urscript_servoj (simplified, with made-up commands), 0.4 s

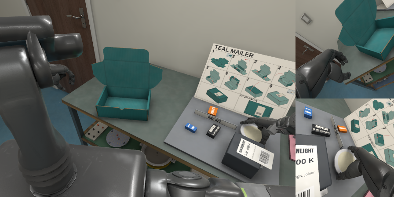R joints 48 95 -53 81 119 -49 -43, 423 -592 835, -3 -1 -100, 95 32 -3, 96, tips 16 9 128, 24 131 110, 2 126 119, -10 40 66, -21 40 59. L joints 69 61 -44 109 70 -68 16, 546 259 953, 16 -7 -98, -89 42 -18, 32, tips 15 -23 125, 24 -70 125, 6 -70 126, -10 -40 66, -21 -39 59. Torso joints 205. Base. Camera -83 -154 1441, 76 5 -65, 8 -100 3
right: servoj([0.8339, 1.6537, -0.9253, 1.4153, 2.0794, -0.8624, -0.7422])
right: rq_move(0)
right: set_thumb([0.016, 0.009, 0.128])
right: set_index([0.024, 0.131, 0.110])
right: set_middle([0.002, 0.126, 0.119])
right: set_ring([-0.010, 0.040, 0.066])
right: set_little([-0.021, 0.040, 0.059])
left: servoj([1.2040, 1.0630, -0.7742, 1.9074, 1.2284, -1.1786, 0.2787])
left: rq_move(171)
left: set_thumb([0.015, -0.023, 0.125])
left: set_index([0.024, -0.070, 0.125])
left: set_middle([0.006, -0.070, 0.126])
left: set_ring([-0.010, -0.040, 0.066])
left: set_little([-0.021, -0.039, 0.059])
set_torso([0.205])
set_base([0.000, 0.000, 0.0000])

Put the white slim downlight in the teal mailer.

right: servoj([0.8744, 1.6760, -0.8398, 1.4261, 2.0346, -0.9757, -0.6790])
right: rq_move(17)
right: set_thumb([0.016, 0.027, 0.127])
right: set_index([0.025, 0.131, 0.110])
right: set_middle([0.003, 0.109, 0.125])
right: set_little([-0.022, 0.040, 0.058])
left: rq_move(170)
left: set_middle([0.006, -0.069, 0.125])
set_base([0.000, 0.000, 0.0002])
